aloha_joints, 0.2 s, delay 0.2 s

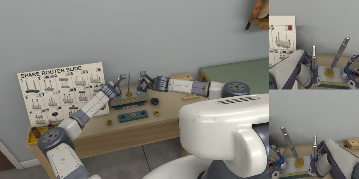R joints 79 25 -97 74 -139 42 -71, 738 -55 109, 22 52 -82, 92 -40 0, 15, tips 17 24 106, 17 65 108, 7 43 68, -10 41 60, -21 40 54. L joints 66 25 -75 73 38 -48 93, 738 60 108, 20 -54 -82, -93 -38 2, 15, tips 17 -24 107, 17 -65 108, 7 -44 68, -10 -41 60, -21 -40 54. Torso joints 683. Base. Camera -32 203 890, 69 -21 -70, -26 -97 4
[1.158, 0.442, -1.316, 1.282, 0.663, -0.832, 1.619, 0.16, 0.017, -0.024, 0.107, 0.017, -0.065, 0.108, 0.007, -0.044, 0.068, -0.010, -0.041, 0.060, -0.021, -0.040, 0.054, 1.380, 0.438, -1.697, 1.289, -2.420, 0.727, -1.234, 0.15, 0.017, 0.024, 0.106, 0.017, 0.065, 0.108, 0.007, 0.043, 0.068, -0.010, 0.041, 0.060, -0.021, 0.040, 0.054, 0.683, 0.000, 0.000, 0.000]

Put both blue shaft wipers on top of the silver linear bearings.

[1.150, 0.438, -1.317, 1.269, 0.659, -0.821, 1.617, 0.13, 0.017, -0.026, 0.106, 0.018, -0.062, 0.107, 0.007, -0.044, 0.068, -0.010, -0.041, 0.060, -0.021, -0.040, 0.054, 1.372, 0.433, -1.699, 1.281, -2.430, 0.722, -1.227, 0.13, 0.017, 0.026, 0.105, 0.018, 0.062, 0.106, 0.007, 0.043, 0.067, -0.010, 0.041, 0.060, -0.021, 0.040, 0.055, 0.683, 0.000, 0.000, 0.000]
